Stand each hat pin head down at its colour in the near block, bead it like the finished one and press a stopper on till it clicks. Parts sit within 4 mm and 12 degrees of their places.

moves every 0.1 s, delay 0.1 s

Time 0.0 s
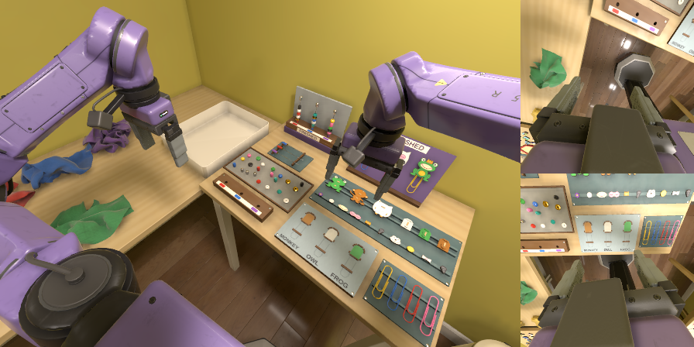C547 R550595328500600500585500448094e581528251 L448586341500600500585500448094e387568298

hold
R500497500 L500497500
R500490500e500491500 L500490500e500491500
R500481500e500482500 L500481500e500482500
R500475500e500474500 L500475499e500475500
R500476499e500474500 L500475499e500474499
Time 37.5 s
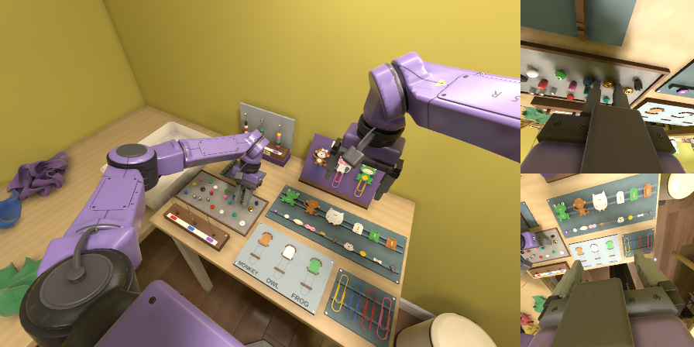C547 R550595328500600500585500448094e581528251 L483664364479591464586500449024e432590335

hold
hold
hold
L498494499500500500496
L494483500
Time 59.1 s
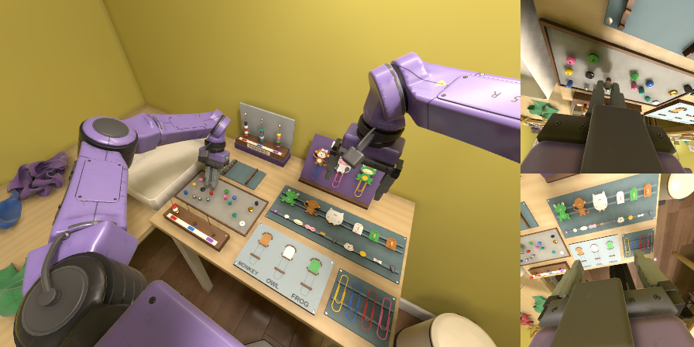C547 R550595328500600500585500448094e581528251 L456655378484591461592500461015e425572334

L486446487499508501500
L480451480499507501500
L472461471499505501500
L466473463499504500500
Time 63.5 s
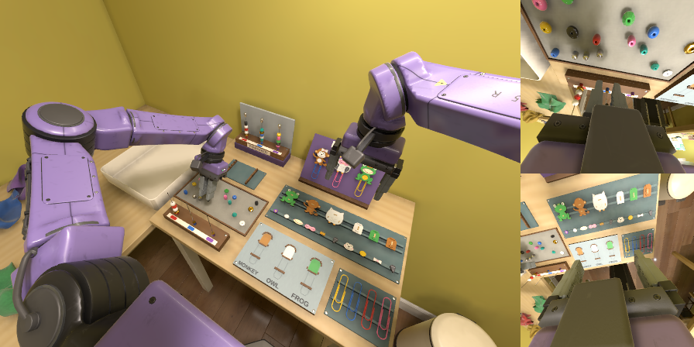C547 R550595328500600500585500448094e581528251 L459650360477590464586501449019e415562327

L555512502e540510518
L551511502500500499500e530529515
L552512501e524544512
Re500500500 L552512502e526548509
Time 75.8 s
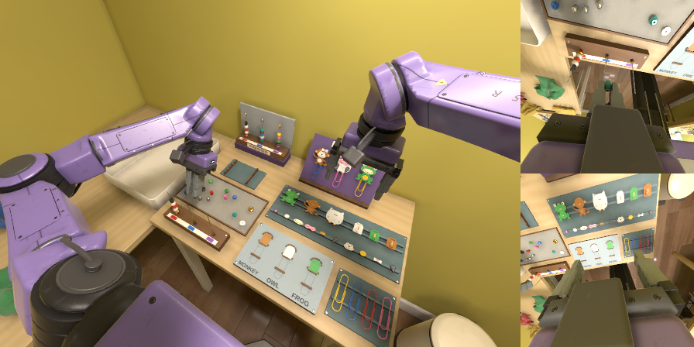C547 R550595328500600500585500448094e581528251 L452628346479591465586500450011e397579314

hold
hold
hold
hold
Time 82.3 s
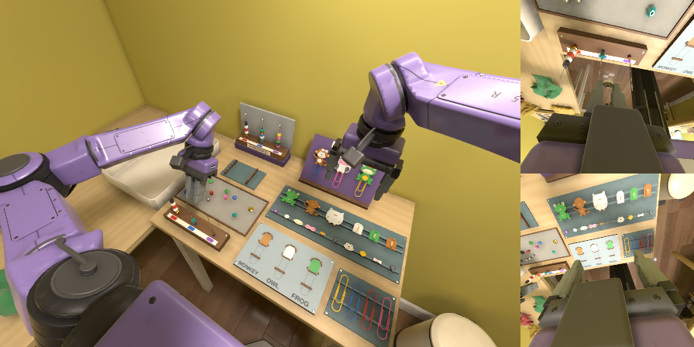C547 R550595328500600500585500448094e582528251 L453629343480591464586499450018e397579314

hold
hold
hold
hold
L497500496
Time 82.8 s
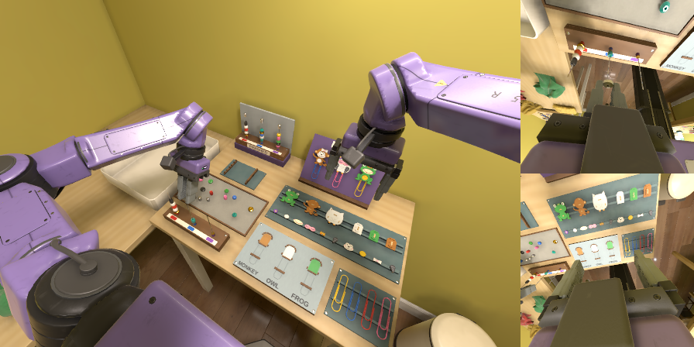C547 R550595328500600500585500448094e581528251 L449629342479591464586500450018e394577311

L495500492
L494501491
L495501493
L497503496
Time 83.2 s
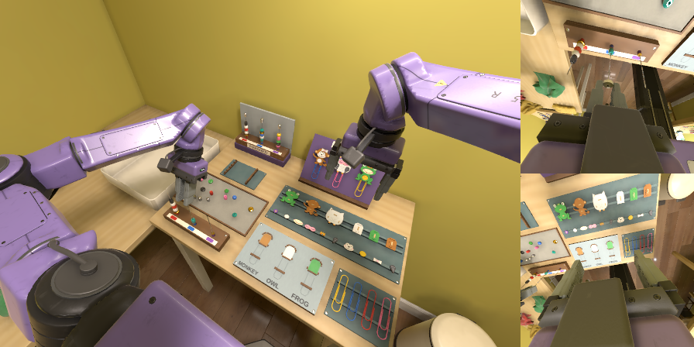C547 R550595328500600500585500448094e581528251 L448630340479591464586500450018e393575309

L499505498
L501508499
L501511500
L500518500
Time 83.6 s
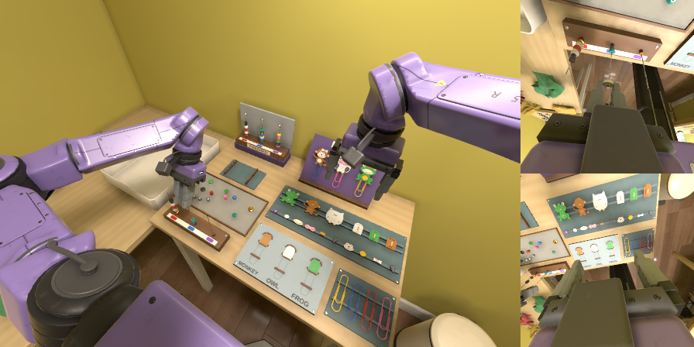C547 R550595328500600500585500448094e581528251 L447631339479591464586500450018e392575308

L500526500
L500536500
L500542500
L500539500
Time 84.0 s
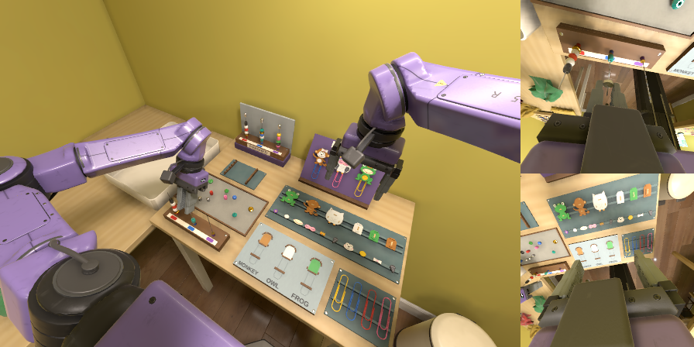C547 R550595328500600500585500448094e581528251 L447640340479591463586500450018e393576309

L500529500
L500516500
hold
hold
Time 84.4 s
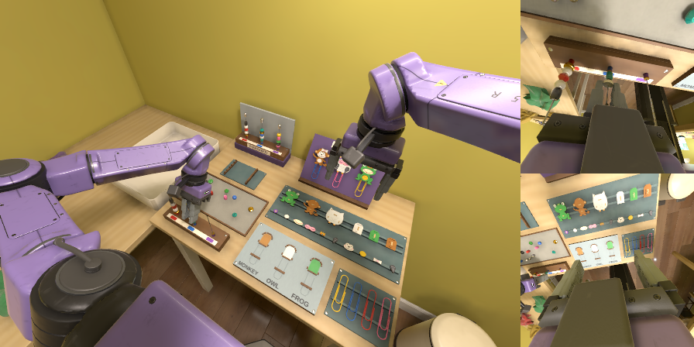C547 R550595328500600500585500448094e581528251 L447651339479591463586500450018e394579311

hold
L500499500500500500510
L500500500500500500507
hold
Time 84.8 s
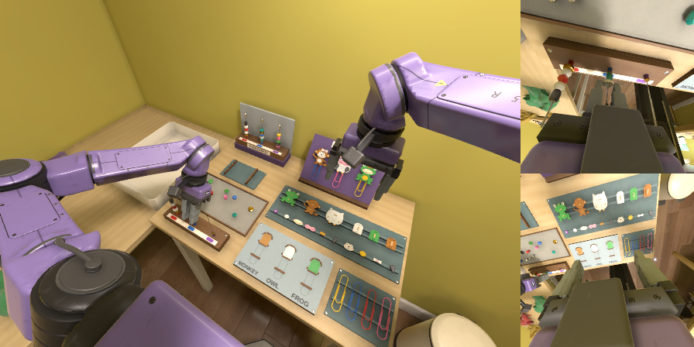C547 R550595328500600500585500448094e581528251 L447651340479591464586500450028e394579311

hold
L501499501
L507498510
L514497521
L524499532500497500500e523519523
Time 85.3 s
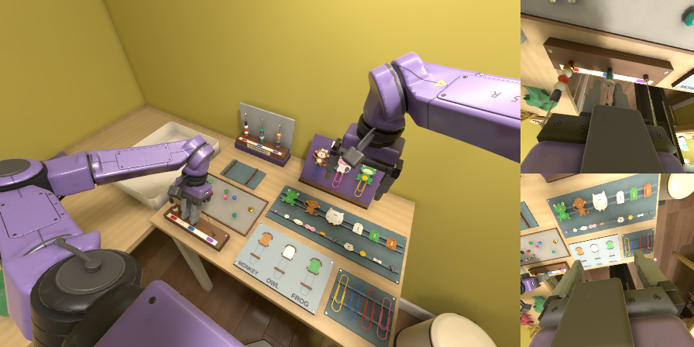C547 R550595328500600500585500448094e581528251 L447651340479591464586500450025e395579311

L532502537500492500497e531526527
L540508539500487500500e537527529
L544512538500483500500e542526528
L546515537501482500500
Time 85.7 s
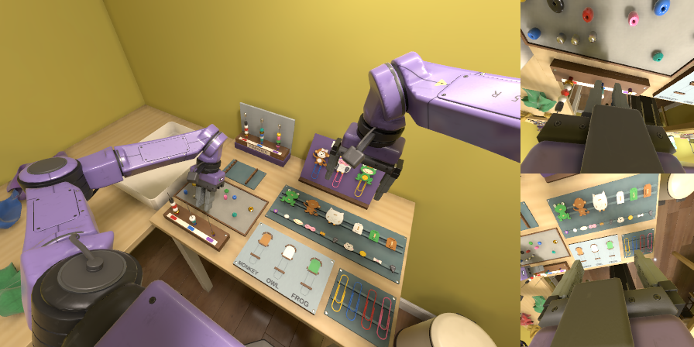C547 R550595328500600500585500448094e581528251 L457652353482590461590500457022e404587320

L545515535501482500500
L538513529501485500500
L528509522501488500500
L516505512
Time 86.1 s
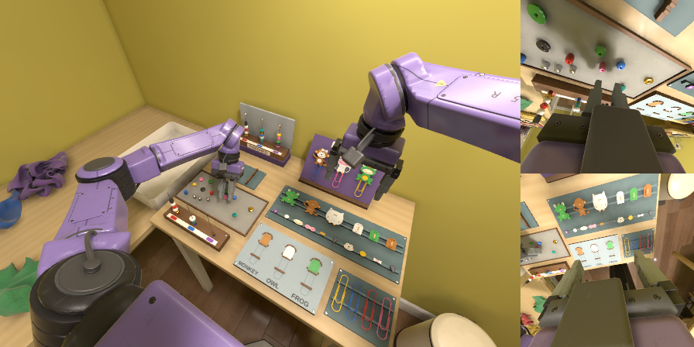C547 R550595328500600500585500448094e581528251 L473657365490590458597500477022e420594329

hold
hold
hold
hold
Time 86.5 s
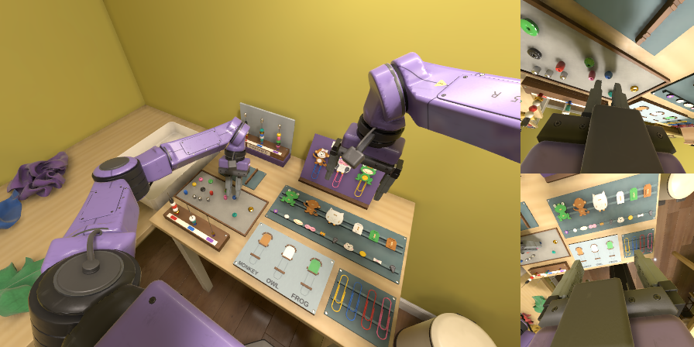C547 R550595328500600500585500448094e581528251 L477658368492591458598500482022e424596330

L500507500
L500513500
L500517499
L500515499e503511498
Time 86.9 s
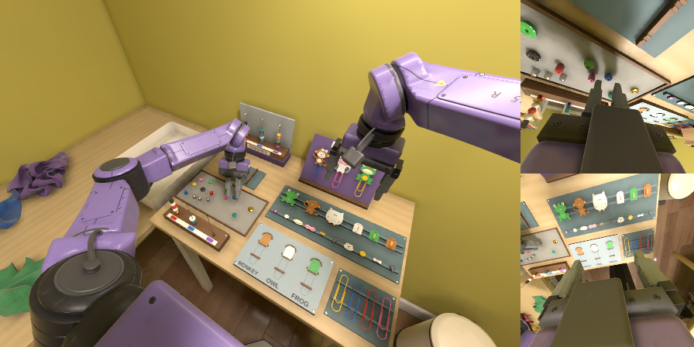C547 R550595328500600500585500448094e581528251 L477660368492591459598500482022e425596330

L500509499
hold
L500500500
L500500500
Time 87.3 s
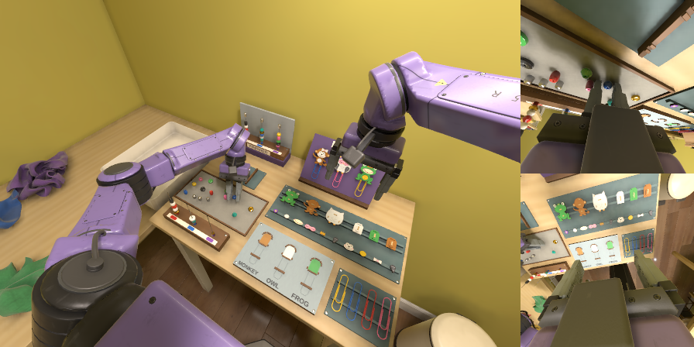C547 R550595328500600500585500448094e581528251 L477664368492591459598500482022e425599330

L500500500500500500490
hold
hold
hold
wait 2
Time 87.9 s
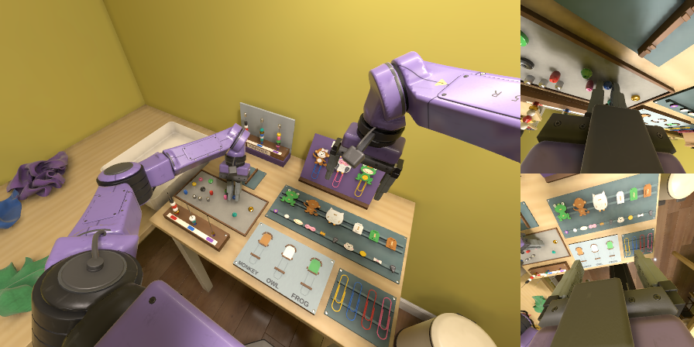C547 R550595328500600500585500448094e581528251 L477664368492591459598500482015e425599330

L499494499500501500500
L497483498500504500496
L494468497500509500500
L492454496500513500500
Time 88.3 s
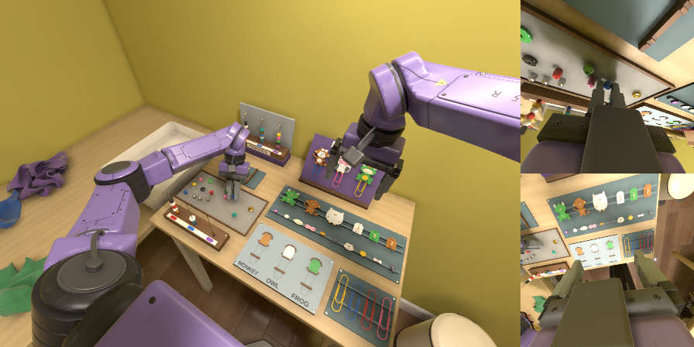C547 R550595328500600500585500448094e581528251 L476661368491591459598500479015e424598330

L489447494500515500500
L488443492499515500500
L483446487499515500500
L478451481499514501500
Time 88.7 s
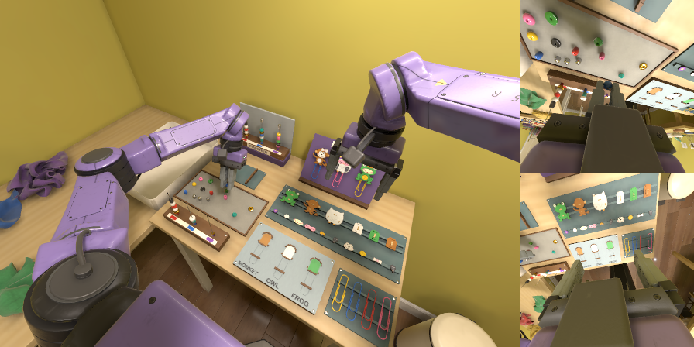C547 R550595328500600500585500448094e581528251 L472642366485591461593500463015e420589330

L470461473499511501500
L465473466499508501500
L461485462499505500500
L460495460
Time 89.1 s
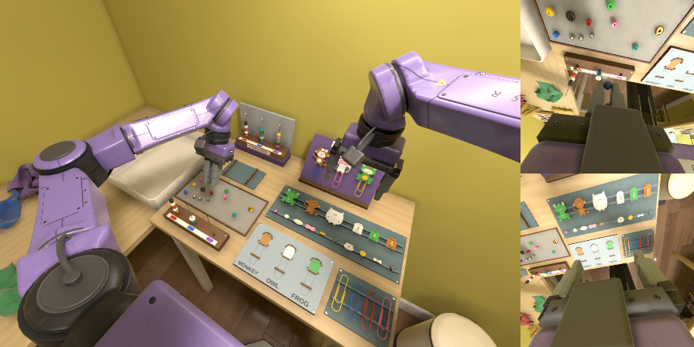C547 R550595328500600500585500448094e581528251 L462629356479591464587500451015e409580325

L464500464
L472501471
L483501481
L492501490
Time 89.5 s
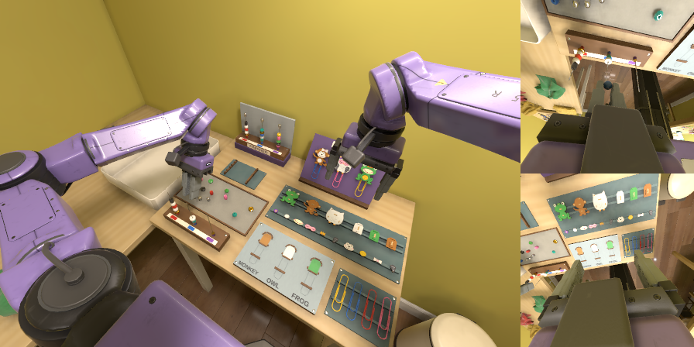C547 R550595328500600500585500448094e581528251 L450629344479591464586500449015e396577314

hold
hold
hold
hold
L497500496
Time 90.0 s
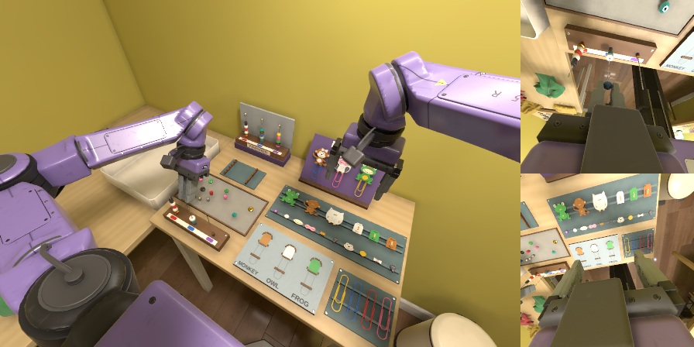C547 R550595328500600500585500448094e581528251 L449629343479591463586500450015e394576311

L495500492
L494501491
L496501493
L498503496
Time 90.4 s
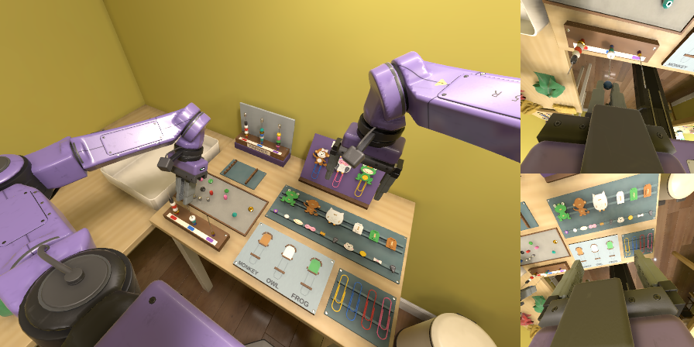C547 R550595328500600500585500448094e581528251 L448629341479591464586500450015e393576309

L499505498
L500508499
L500511500
L500517500
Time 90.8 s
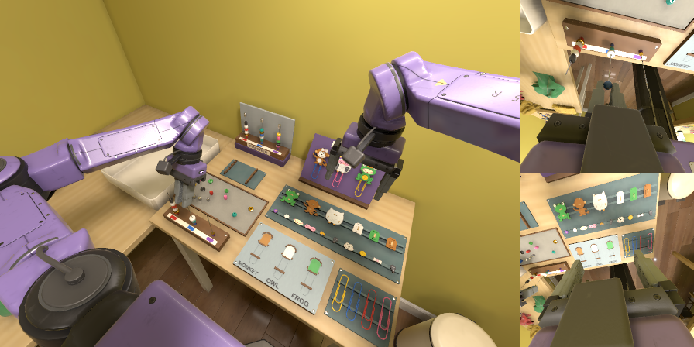C547 R550595328500600500585500448094e581528251 L447631340479591463586500450015e392576309

L500523500
L500532500
L500538500
L500535500
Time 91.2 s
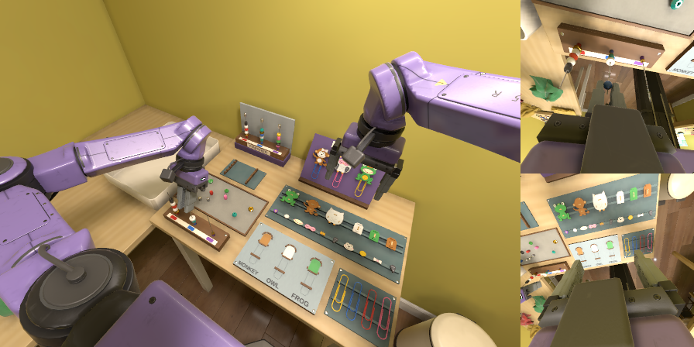C547 R550595328500600500585500448094e581528251 L447638340479591463586500450015e393577309

L501526500
L501514500
hold
hold
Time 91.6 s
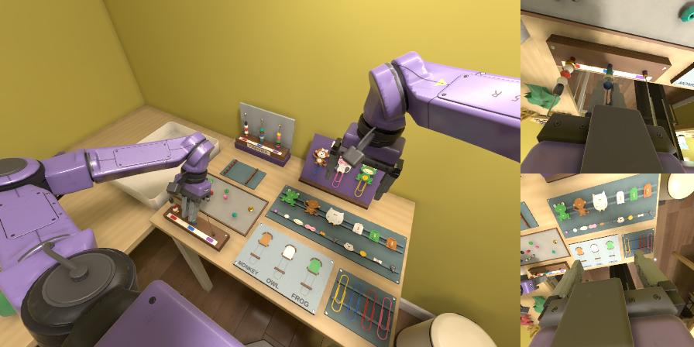C547 R550595328500600500585500448094e581528251 L447649340479591463586500449015e394578311

hold
L500499500500500500510
hold
hold
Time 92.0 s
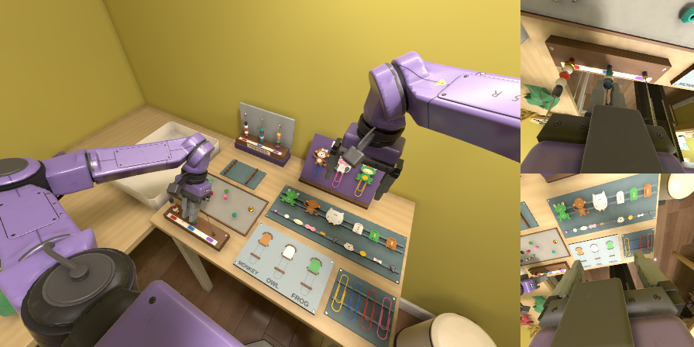C547 R550595328500600500585500448094e581528251 L447649340479591463586500450025e394578311

hold
L501500501
L506498510
L513497519
L524498526
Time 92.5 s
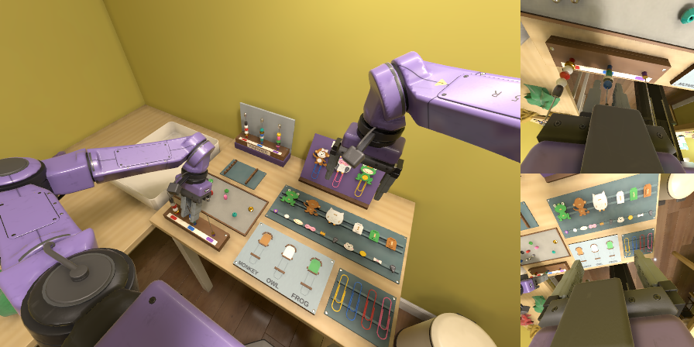C547 R550595328500600500585500448094e581528251 L448649341479591463586500450025e395578312

L534502527e530515528
L545508522
L552512515
L556515511
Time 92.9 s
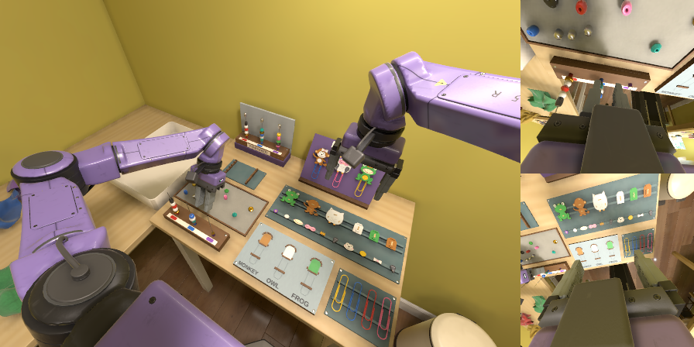C547 R550595328500600500585500448094e581528251 L458649350479590463586500450025e404583321

L556515510
L556515510
L553514509
L544511508
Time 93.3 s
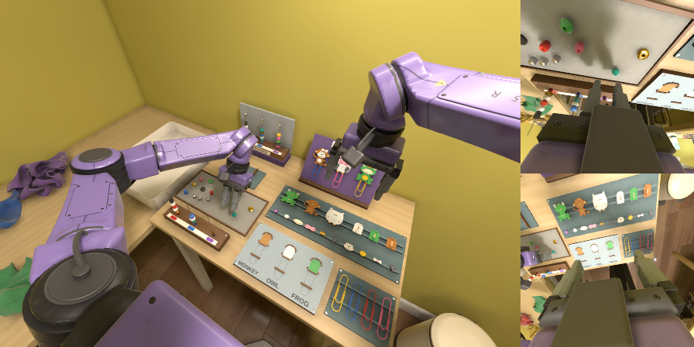C547 R550595328500600500585500448094e581528251 L478655354478590463586500450025e420589330

L532508506
L517505503
hold
hold
